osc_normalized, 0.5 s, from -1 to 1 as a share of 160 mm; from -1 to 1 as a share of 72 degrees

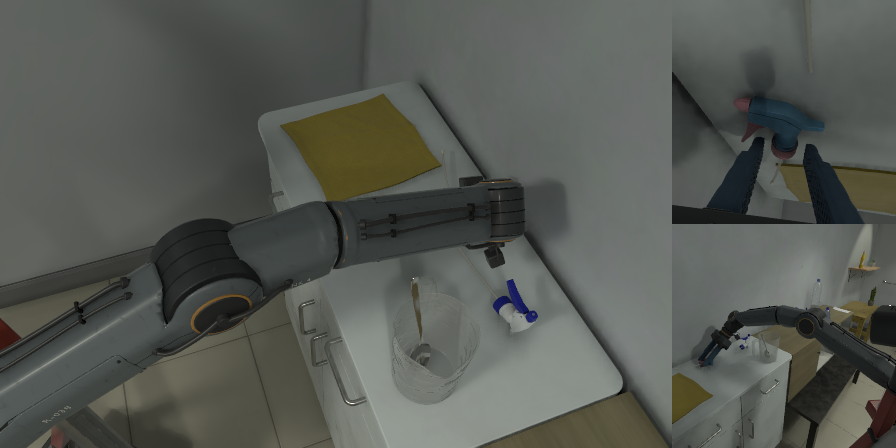R 484 791 34, -32 62 -72, -85 -52 -7, 45. Camera 594 41 869, -26 56 -78, 90 43 0

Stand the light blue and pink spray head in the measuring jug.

[-0.032, 0.064, -0.069, -0.004, 0.001, 0.001, 0.94]
